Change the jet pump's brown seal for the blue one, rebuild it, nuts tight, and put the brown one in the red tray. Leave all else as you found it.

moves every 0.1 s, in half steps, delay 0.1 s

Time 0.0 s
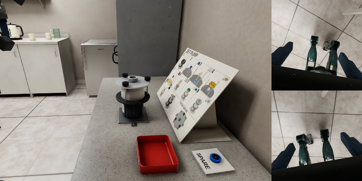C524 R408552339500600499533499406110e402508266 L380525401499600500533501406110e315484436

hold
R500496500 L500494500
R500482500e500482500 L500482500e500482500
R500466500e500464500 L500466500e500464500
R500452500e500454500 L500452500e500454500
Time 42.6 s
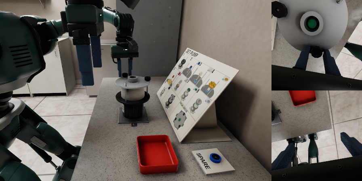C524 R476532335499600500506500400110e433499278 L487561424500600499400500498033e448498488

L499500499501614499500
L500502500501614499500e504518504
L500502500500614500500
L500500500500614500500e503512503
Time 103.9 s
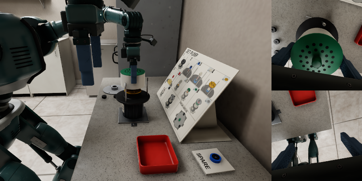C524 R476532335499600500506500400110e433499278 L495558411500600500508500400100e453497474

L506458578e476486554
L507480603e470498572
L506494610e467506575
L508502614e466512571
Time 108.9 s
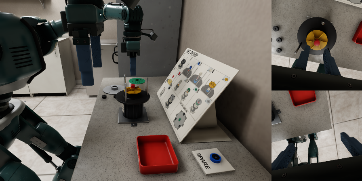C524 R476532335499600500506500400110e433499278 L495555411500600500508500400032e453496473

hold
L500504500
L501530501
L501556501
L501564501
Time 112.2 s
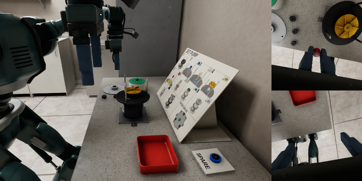C524 R476532335500600500506500400110e433499278 L474557433501600500508500400017e438496502

L460582542
L471592533e486538531
L479598524e497538516
L485600516e506540505
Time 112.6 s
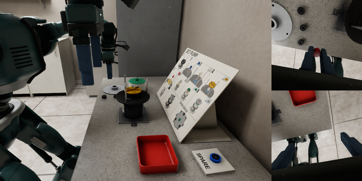C524 R476532335500600500506500400110e433499278 L466572441500600500508500400017e434503508

L491602510
L495598506
L497584503501500499500
L499564501
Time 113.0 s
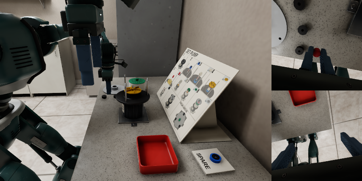C524 R476532335500600500506500400110e433499278 L464593444500600500508500400017e436512509

L500540500
L500524500
L500512500
hold
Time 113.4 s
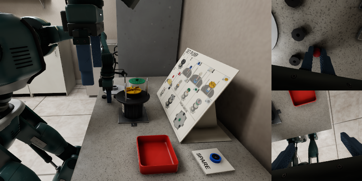C524 R476532335500600500506500400110e433499278 L464603444500600500508500400017e438517507

hold
L500502500
L500500500500500500515
hold
hold
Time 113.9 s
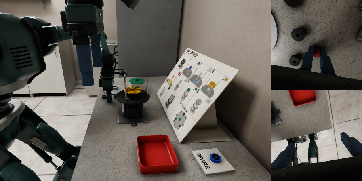C524 R476532335500600500506500400110e433499278 L464603444500600500508500400017e438517507

hold
L500494500
L500466500e493476505
L501432499e486462509
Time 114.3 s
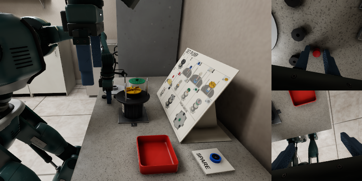C524 R476532335499600500506500400110e433499278 L464603444500600500508500400032e438517508

L503410497e483454507
L504402496499500501528
L508400491
L513400485
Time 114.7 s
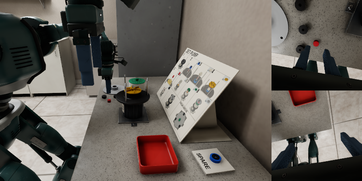C524 R476532335499600500506500400110e433500278 L464586443500600500508500400033e435508509

L520404478
L527408470e511456472
L539420460e523456456
L550434448
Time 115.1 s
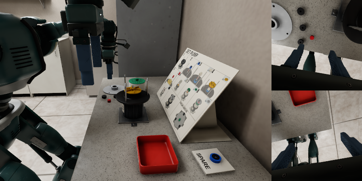C524 R476532335500600500506500400110e433499278 L468565439500600500508500400060e435500506

L560458439
L567478431
L571494427
L570500428
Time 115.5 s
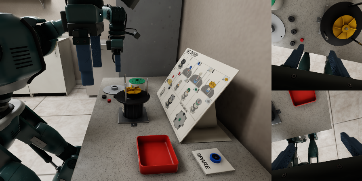C524 R476532335500600500506500400110e433499278 L483555424499600500508500400060e447495487

L563502436e535502422
L552502448
L531500469500500497500
hold
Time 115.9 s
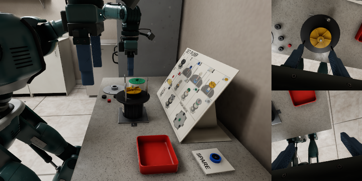C524 R476532335500600500506500400110e433499278 L494555412499600500508500400060e452496475

hold
hold
hold
hold
L501522501500514500500
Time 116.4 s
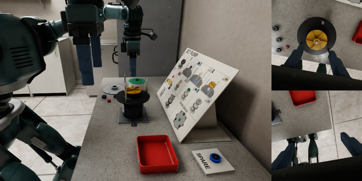C524 R476532335500600500506500400110e433499278 L495555411500600500508500400060e453496473

L501542501500530500500
L500552500500536500500
L500550500500536500500
L500550500500528500500
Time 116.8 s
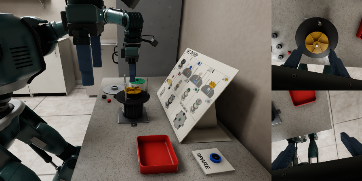C524 R476532335499600500506500400110e433499278 L495562411500600500491500400060e454500474

L500548500500520500500
L500534500
L500520500500504500500e501504499
hold
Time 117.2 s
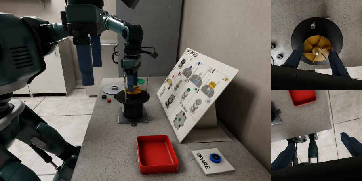C524 R476532335500600500506500400110e433499278 L495572411500600500475500403060e456505474

hold
hold
L500500500500500500460
L500500500500500500460
L500500500500500500460
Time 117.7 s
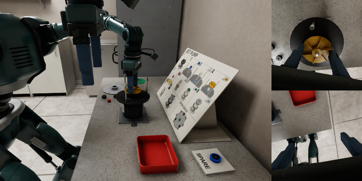C524 R476532335500600500506500400110e433499278 L495572411500600500474500403055e456505474

L500500500500500500460
L500500500500500500460
L501500501500500500490
L501500501500500500490
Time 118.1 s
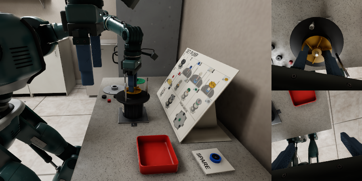C524 R476532335500600500506500400110e433499278 L495572411500600500474500403037e456505474

L501500501501500499490
hold
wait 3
L501484501
L501464501
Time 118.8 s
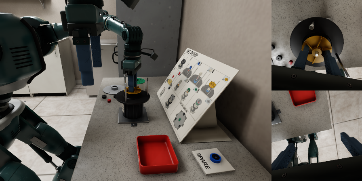C524 R476532335500600500506500400110e433499278 L495572411500600500474500403036e456505474

L500428500
L502402504499498499500
L509412532e481460521
L514442566e480480541
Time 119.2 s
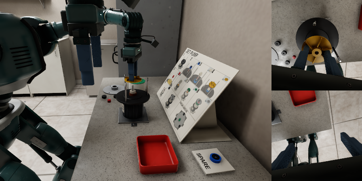C524 R476532335500600500506500400110e433499278 L496558412501600500475500403036e454500475

L519482590e478496555
L521502599e476502557
L521510599
L522516598
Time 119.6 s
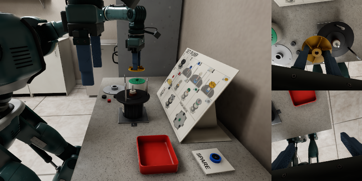C524 R476532335499600500506500400110e433499278 L500554431500600500475500403036e449498485

L519540590
L517562577
L513582560
L509592543e500540518
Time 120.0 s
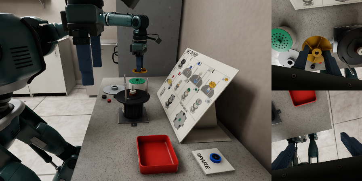C524 R476532335500600500506500400110e433499278 L504564449500600500475500403036e445504496

L506598529e501536511
L505600521
L504600514
L502598510
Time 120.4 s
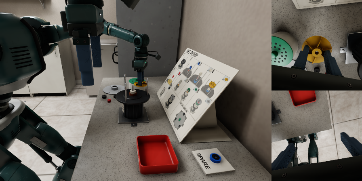C524 R476532335500600500506500400110e433499278 L505585455500600500475500403036e445513498

L502584504
L501564501
L500540500e507516493
L500524500e503504494
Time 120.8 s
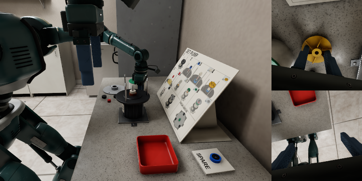C524 R476532335500600500506500400110e433499278 L505602456500600499475499403036e447523497

hold
hold
L499506501501500501500
hold
hold
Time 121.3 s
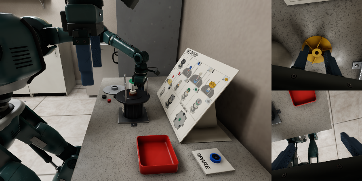C524 R476532335500600500506500400110e433499278 L506603456500600499475500403036e448522497

L499502501
L499500501
hold
L500500500500500500524
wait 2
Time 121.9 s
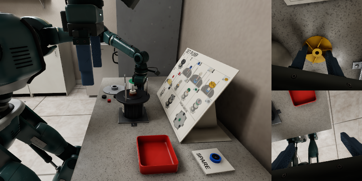C524 R476532335500600500506500400110e433499278 L506603456500600500475500403047e448522497

hold
L500494500
L500466500
L499434499
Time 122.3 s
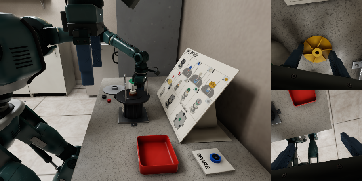C524 R476532335500600500506500400110e433499278 L505602456500600500475500403060e447522497

L498410496500496500500
L498402493500490500484e490450505
L498398487500486500500
L496400480501486501500
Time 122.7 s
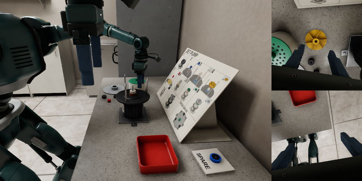C524 R476532335499600500506500400110e433499278 L505580455501600500481500402048e445511499

L493404469500486500500
L492410458500486500500e502454480
L487422443499488501500
L485436427499488501500
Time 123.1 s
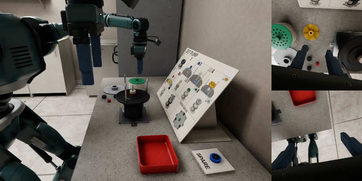C524 R476532335500600500506500400110e433499278 L504563448500600500490500401044e445505496

L481460413500486500500
L479480403500486500500e521478446
L479494401500486500500e522484442
L479498403500488500500e522488439
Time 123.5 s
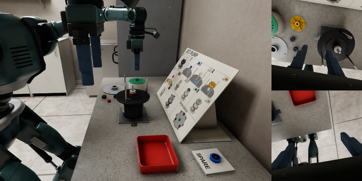C524 R476532335499600500506500400110e433499278 L499555429500600500500500400044e449498487

L480500412500488500500e519492442
L485500427500490500500e514494451
L492500458e507496471
L498500485
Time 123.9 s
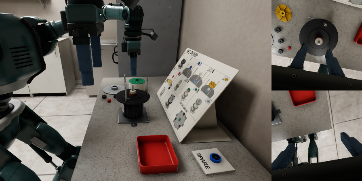C524 R476532335500600500506500400110e433499278 L495555412500600501508501400044e453496474

hold
hold
L499542501
L499582501
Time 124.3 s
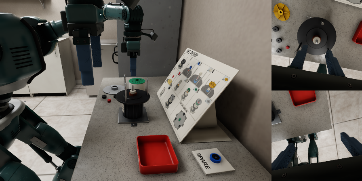C524 R476532335500600500506500400110e433499278 L495555411500600500508500400044e453496473

L500594503
L501578501e510534501
L500550500e506520500
L500526500e501510501
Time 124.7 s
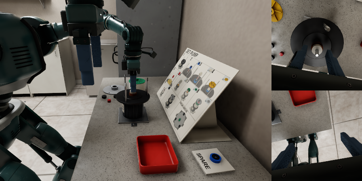C524 R476532335500600500506500400110e433499278 L495573411500600500508500400044e456504474

Le500502500
hold
hold
L500500500500500500460
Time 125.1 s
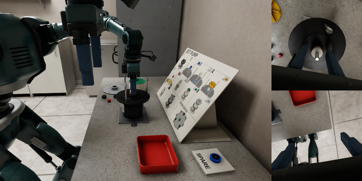C524 R476532335499600500506500400110e433499278 L495575411500600500508500400044e456505474

L500500500500500500460
L500500500500500500460
hold
hold
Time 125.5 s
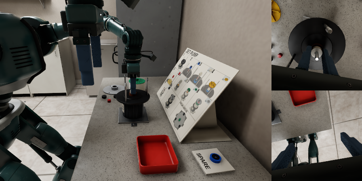C524 R476532335500600500506500400110e433499278 L495575411500600500508500400025e456505474

hold
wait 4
L500472500
L500440500
L500418500
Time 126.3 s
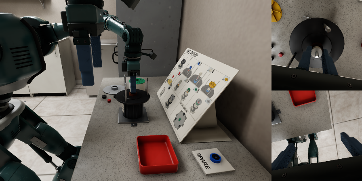C524 R476532335499600500506500400110e433499278 L495571411500600500508500400025e456505474

L493416502
L468434514499498501500e477460525
L441458530
L420480541
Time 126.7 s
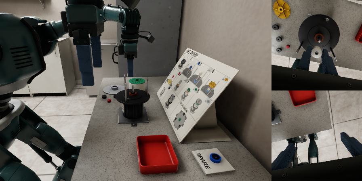C524 R476532335499600500506500400110e433499278 L489555414500600500508500400025e451495479

L412496545
L409508545
L409518545e461496562
L419540540
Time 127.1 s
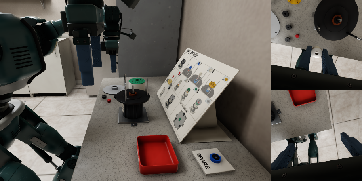C524 R476532335499600500506500400110e433499278 L472556423501600500508500400025e444494491

L431564535
L446584527
L460592521
L474598514e509540508
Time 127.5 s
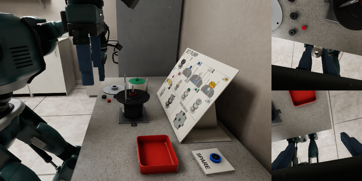C524 R476532335499600500506500400110e433499278 L459570430500600500508500400025e439498501

L481600510e514540499
L488602505
L493598505
L497584503
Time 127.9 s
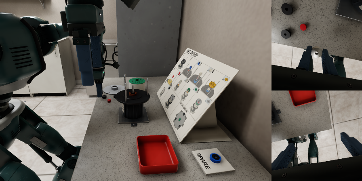C524 R476532335500600500506500400110e433499278 L455591432500600500508500400025e442508501

L499564501501502499500
L499542501
L501524501500500500500
L500510500
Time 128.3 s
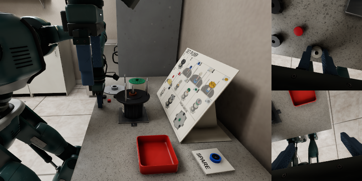C524 R476532335500600500506500400110e433499278 L455603432500600500508500400025e445516499

hold
hold
R510500536500500500460 L500504500
R520500574500500500460 L500502500500500500519
R525500601500500500460
